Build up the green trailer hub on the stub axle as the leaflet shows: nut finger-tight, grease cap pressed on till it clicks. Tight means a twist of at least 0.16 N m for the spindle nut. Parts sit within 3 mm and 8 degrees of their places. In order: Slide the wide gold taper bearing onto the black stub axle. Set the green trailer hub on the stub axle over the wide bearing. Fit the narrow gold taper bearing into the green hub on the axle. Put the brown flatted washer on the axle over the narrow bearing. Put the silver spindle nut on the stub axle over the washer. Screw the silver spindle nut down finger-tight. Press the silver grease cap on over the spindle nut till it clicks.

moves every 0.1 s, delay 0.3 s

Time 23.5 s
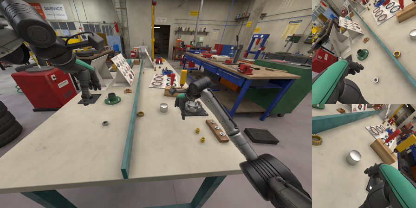C532 R536587369501600500485500599096t515488623i521606624m504606625r487607622l472604602e581583286 L443546337501600500514500401096t515512623i521394624m504394625r487393622l472396602e388536262

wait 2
Ri501500500r500489501l500498501
Ri502500500m501500500r500458494l502476507
Rm502500500r502436467l506446496
Rm502500500r503449447l507439468
Ri501500500r502476456l504462454
Rl502488463
Rl500500483
Rr500501495l501500494
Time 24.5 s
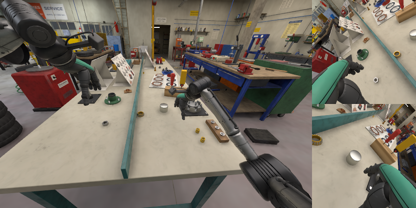C532 R536587369501600500485500599096t515488623i523606624m506606625r489543591l477551598e581583286 L443546337501600500514500401096t515512623i521394624m504394625r487393622l472396602e388536262

Rr500500498
Rr500500498 Li501500500r500511501l500502501
Rr500500498 Li502500500m501500500r500542494l502524507
Rr500500498 Li502500500m502500500r502564467l506554496
Lr503552448l507562468
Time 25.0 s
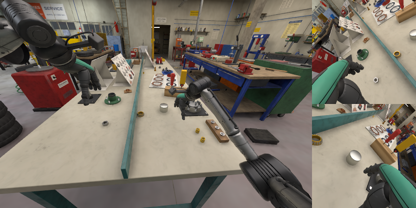C532 R536587369501600500485500599096t515488623i524605624m506606625r490540568l479539560e581583286 L443546337501600500514500401096t515512623i521394624m504394625r487393622l472396602e388536262

Lr502524453l504538454
Li501500500l501512464
Ll500500484
Ri500498501 Li500502501r500499497l501500495
R495496501500500502500t500506501i500491501m500494500 L502496496500502500500t500494501i500509501m500506500l501500497
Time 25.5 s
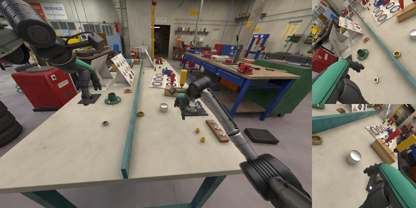C532 R536587369501600500485500599096t515488623i524605624m506606625r490540566l479539559e581583286 L443546337501600500514500401096t515512623i523394624m506394625r490461574l478462577e388536262

R487491504499501505500t500511501i500486501m500488500 L505491489500504500500t500489501i500514501m500512500
R475486508499502507500t500511501i500488500m500488500 L509484480500508500500t500489501i500512500m500512500
R464484512499503507500t500513500i500490499m500488500 L513478472500511501500t500487500i500510500m500512500
R454485515500503507500t500512500i500496500m500488500 L515473467500513501500t500493500i500504500m500510500
R449487517500503507500t500506500i500495500m500495500 L517471464500514500500t500494500i500504500m500505500
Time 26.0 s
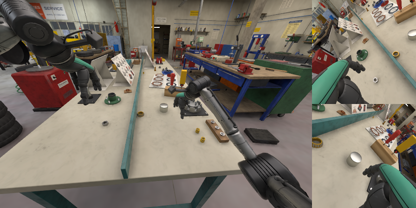C532 R532585370496600499486500599085t515496624i524594626m506598625r490540566l479539559e577582289 L445543334501600500511500401085t515504624i524406626m506402625r490460566l479461560e388535261

R446488517500504507500t500505500i500496500m500495500 L517472465499514500500i500500499m501500500
R445489516500505508500t500505500m500499500e467480515 L515475469499513500500t500490500i500504500m500503500r500500499l500499499
R444491515500505508500t500513499i500494500m500494499r500501498l500501498e475474515 L512480476499510500500t500498500i500501500m500502500r500500501
R445495516500505508500t500503500i500498500m500498500r500501500l500501500e475474513 L508486483500507500500t500494500i500504500m500504500r500501500
R449500514501504507500t500497500i500501500l500500501e471480508 L505492490500504500500t500503500i500499500m501500500r500500501
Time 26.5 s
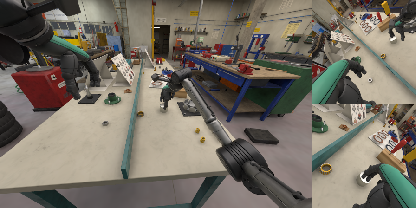C532 R510579378485599498491500600064t515507624i524585625m506586625r490540566l479539559e562576296 L452531319500600500490500401066t515494624i524413625m506412625r490460566l479461560e387531260

R456507512501504505500m500502500r500500501 Lm500499500l500500501
R469512509501503503500 Lm500499500
R482516505
R493512502
hold
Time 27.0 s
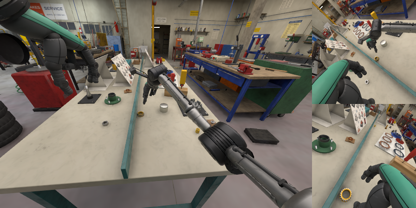C532 R484578385474597500499500600057t515511624i524583625m506583625r490540566l479539560e547565301 L455525311500600501479500402061t515491624i524415625m507415625r490460566l478460559e388529260

hold
hold
R500502500
R498509501
R496518501
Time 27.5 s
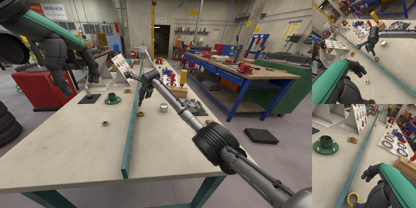C532 R479582387473596500500500600059t515510624i524584625m506584625r490540566l479539560e544566300 L455525311500600500479500402063t515492624i524414625m506414625r490460566l478461560e388529260

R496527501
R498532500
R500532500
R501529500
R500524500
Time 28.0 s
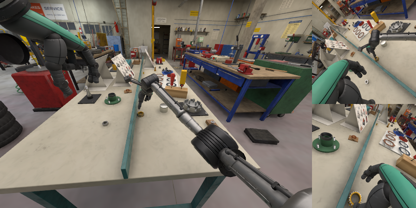C532 R478589387473596500500500600059t515510624i524584625m506584625r490540566l479539560e543568299 L455525311500600500479500402063t515492624i524414625m506414625r490460566l478461560e388529260

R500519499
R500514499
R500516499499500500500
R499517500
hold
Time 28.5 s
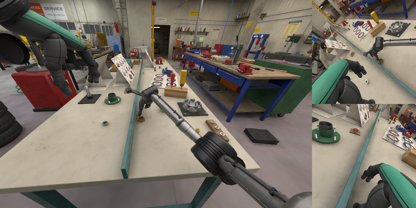C532 R477601387472596501500499600060t515509624i524584625m506584625r490540566l479539560e543573297 L455525312500600500479500402063t515492624i524414625m506414625r490460566l478461560e388529261

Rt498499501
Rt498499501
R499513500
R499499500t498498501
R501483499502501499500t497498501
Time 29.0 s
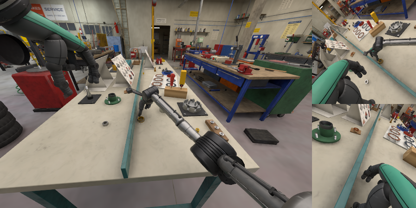C532 R477601388471596499499501600059t516510624i524584625m506584625r490540566l479539560e542572298 L455525312500600500479500402063t515492624i524414625m506414625r490460566l478461560e387529261

R510470493503501499500
R518466484502502499500t500501500
R512475476501501499500e520508498
R500483473e513507498
R492493477e509504499
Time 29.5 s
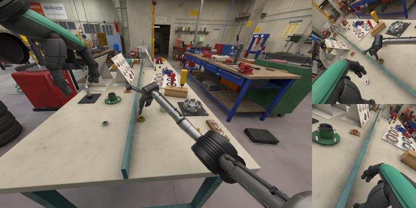C532 R479595386473596500500500600060t514509625i524584625m506584625r490540566l479539560e545572297 L455525311500600500479500402063t515492624i524414625m506414625r490460566l478461560e388529260

R492500483e508500500
R495502491500500500500e506498500
hold
hold
hold
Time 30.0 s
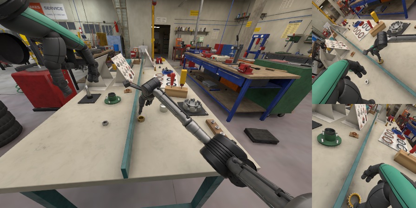C532 R480588375474596501501499600059t514510625i524584625m506584625r490540566l479539560e552575297 L455525311500600500479500402063t515492624i524414625m506414625r490460566l478461560e388529260

R500510500
R501520500499500500500
R501527499
R501526499499500501500
R501524499
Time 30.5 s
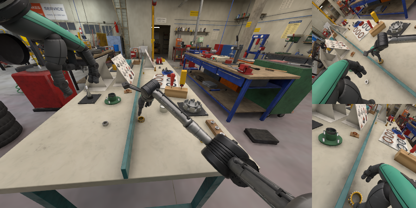C532 R479590374473596501501499600059t514510625i524584625m506584625r490540566l479539560e552575297 L455525312500600500479500402063t515492624i524414625m506414625r490460566l478461560e388529260

R501520500
R500515500
R500511500
R500506500
Rt501500500
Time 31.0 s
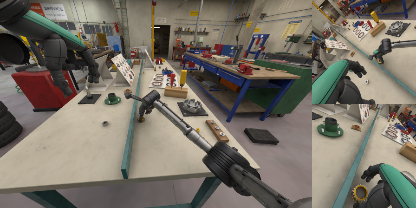C532 R480602374473596500501500600059t514510625i524584625m506584625r490540566l479539560e553580294 L455525312500600500479500402063t515492624i524414625m506414625r490460566l478461560e388529260

Rm500500501
hold
Rt500501499i500497500m500498501
Rt500503499i500495500m500496501
Rt500504500i500495500
Rt500505500i500495500m500496501
